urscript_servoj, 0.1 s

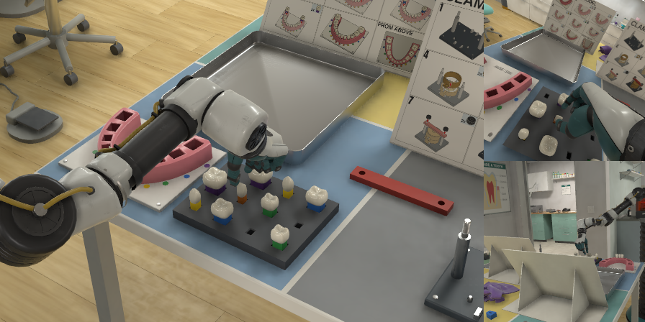R joints 19 51 72 63 -60 1, 501 -547 78, 5 27 -96, 98 -21 -1, 13, tips 14 27 124, 15 67 125, 6 43 74, -10 40 66, -22 39 60. Torso joints 412. Base. Camera -440 -964 884, 73 32 -60, 39 -92 -2
servoj([0.3324, 0.8823, 1.2625, 1.1023, -1.0523, 0.0122])
rq_move(221)
set_thumb([0.014, 0.027, 0.124])
set_index([0.015, 0.067, 0.125])
set_middle([0.006, 0.043, 0.074])
set_ring([-0.010, 0.040, 0.066])
set_little([-0.022, 0.039, 0.060])
set_torso([0.412])
set_base([0.000, 0.000, 0.0000])

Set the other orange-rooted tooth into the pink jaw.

servoj([0.3283, 0.8812, 1.2655, 1.0998, -1.0455, 0.0126])
rq_move(220)
set_thumb([0.015, 0.028, 0.124])
set_middle([0.006, 0.044, 0.074])
set_little([-0.021, 0.039, 0.060])
set_base([0.000, 0.000, 0.0001])
